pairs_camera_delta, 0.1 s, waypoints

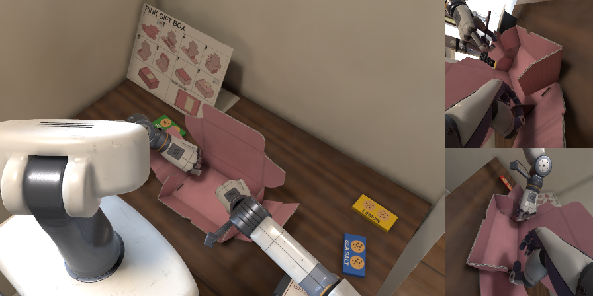R 30 156 1158, 20 38 90, -55 -72 42, 15, tips 17 25 106, 18 66 106, 6 44 73, -10 40 65, -21 39 59. L -89 57 1310, 30 25 92, -79 -48 39, 0, tips 17 -38 106, 19 -52 108, 7 -45 63, -10 -43 56, -22 -42 51. Base. Camera 1866, -1 -61 -79

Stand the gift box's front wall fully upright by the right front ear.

R: position x=+16 y=+24 z=-13 rotation rx=+2.2 ry=+1.3 rz=-1.8 grip=+3 thumb thumb_x=+0 thumb_y=-1 thumb_z=+1 index index_x=-1 index_y=+4 index_z=+2 middle middle_x=+0 middle_y=+0 middle_z=+1 ring ring_x=+0 ring_y=+0 ring_z=+1 little little_x=+0 little_y=+1 little_z=+1 | L: position x=+0 y=+1 z=+2 rotation rx=-0.7 ry=-0.8 rz=+0.0 grip=+1 thumb thumb_x=+1 thumb_y=-9 thumb_z=-4 index index_x=+2 index_y=+9 index_z=-5 middle middle_x=+0 middle_y=+0 middle_z=+0 ring ring_x=+0 ring_y=+0 ring_z=+0 little little_x=+0 little_y=+0 little_z=+0 | base forward=+0 left=+0 turn_left=+0.0
